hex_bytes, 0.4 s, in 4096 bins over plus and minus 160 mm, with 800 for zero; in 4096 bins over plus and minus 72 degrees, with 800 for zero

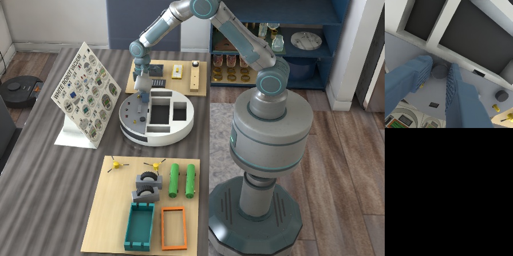R -192 1261 1580, 4 98 -20, 23 -20 -95, 27. Base. Camera 2103, 1 67 74, 100 -2 0

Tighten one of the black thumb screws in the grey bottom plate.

8067EF80A80180E7C8E19800800800
